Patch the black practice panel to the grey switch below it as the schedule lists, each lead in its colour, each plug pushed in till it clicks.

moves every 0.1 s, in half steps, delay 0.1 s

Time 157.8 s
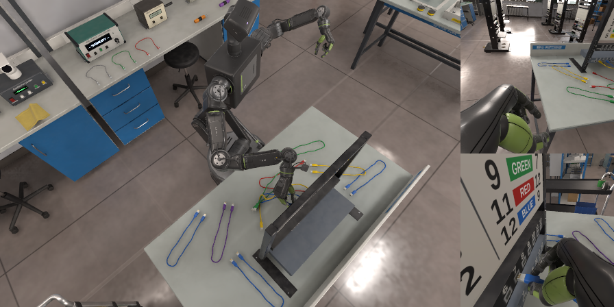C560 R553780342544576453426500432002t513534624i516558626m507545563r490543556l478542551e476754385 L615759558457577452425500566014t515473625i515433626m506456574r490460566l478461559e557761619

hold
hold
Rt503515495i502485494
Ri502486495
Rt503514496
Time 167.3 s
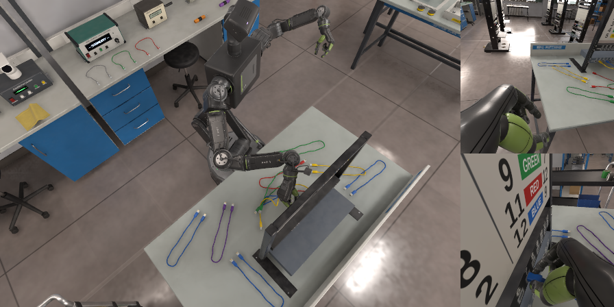C560 R557780339548576456426507433000t512538623i515560627m507545563r490543556l478542551e479754385 L615759558457577452425500566014t515473625i515433626m506456574r490460566l478461559e557761619

Rt501508497i501490497
Rt500499500i500501500
Rt500497500i499503500
Rt500496500i499505500
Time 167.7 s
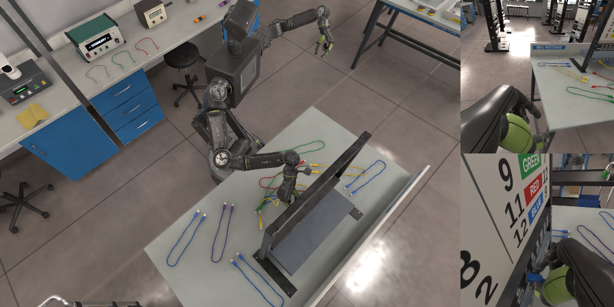C560 R557780339548576456427507433002t511536623i515562627m507545563r490543556l478542551e479754385 L615759558457577452425500566014t515473625i515433626m506456574r490460566l478461559e557761619

Rt502494500i499504499m500498503r500498504l501499504
Rt503495501i500502499m500499503r500499504l500499503
R496496499t503497501i500499499m500499507r500498507l501498506
Rm500500504l500500503
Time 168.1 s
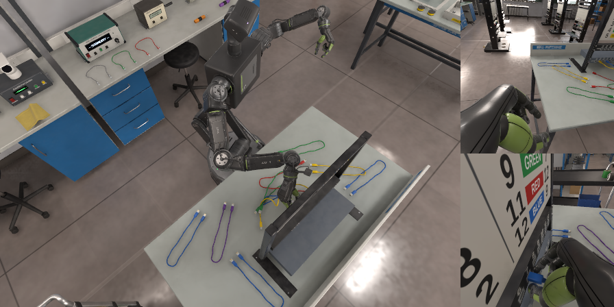C560 R558781339548576456427507432009t513530624i515565626m507544566r490541559l478541554e479754385 L615759558457577452425500566014t515473625i515433626m506456574r490460566l478461559e557761619

Ri500498500r500500504l500500503
Rm499500502r500500502l500500502
Rr500500502
Rm500500502
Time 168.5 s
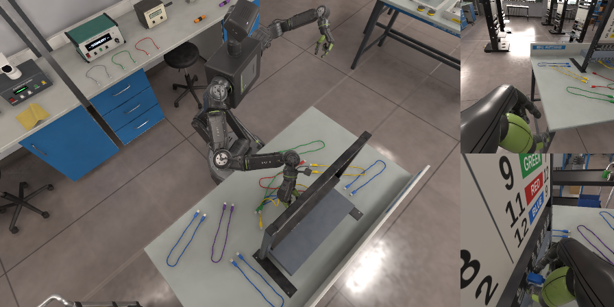C560 R557780339548576456427507432009t514530624i515564626m506544570r490541564l478540558e478754385 L615759558457577452425500566014t515473625i515433626m506456574r490460566l478461559e557761619

Rt501500500m500500502r500500502l501500501
R495492503m500500502
R491486507t501496500i500504500m500500502
R484474514m500500502l500499501
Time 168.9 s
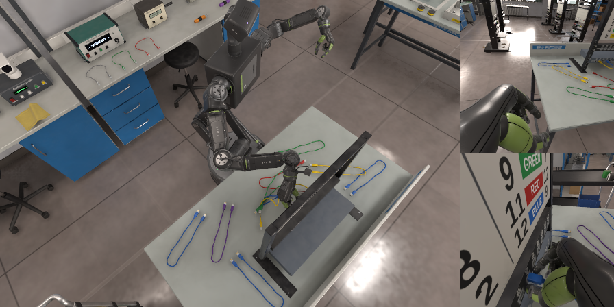C560 R557780339548576456427507432009t515530624i515564626m506543572r490541566l479540559e478754385 L615759558457577452425500566014t515473625i515433626m506456574r490460566l478461559e557761619

R474464524500500502500t500497500m500500502
R461458541497500504500
R452458551495500505500
R452464551e469484493
